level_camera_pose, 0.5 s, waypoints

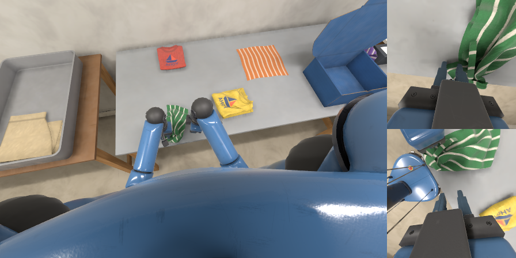R 2 690 310, -13 99 12, 7 -11 99, 30. L -151 776 296, 0 100 0, 99 0 15, 24. Base. Camera 1594, 0 92 40, 100 0 0
R500672327487599512507489599030 L462694324500600500599500515024 B500500500

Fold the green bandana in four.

L462696324500600500599500515024
